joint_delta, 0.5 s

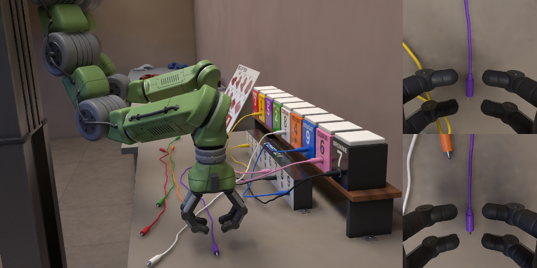R joints 43 9 9 86 132 132 90, 387 -478 40, 0 1 -100, 100 -2 0, 23, tips 18 -19 131, 18 20 130, -18 20 130, -18 -20 131. L joints -13 -5 27 82 132 131 92, 457 112 41, -1 0 -100, -60 80 1, 23, tips 18 19 131, 18 -20 130, -18 -20 131, -18 20 131. Torso joints 800. Base. Camera 288 -1287 447, 10 97 -24, 99 -12 -5

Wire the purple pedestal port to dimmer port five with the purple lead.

R496512452466575381578489t500506500i500493500m500493500r500507500 L497519435479569389574489t500494500i500507500m500507500r500492500
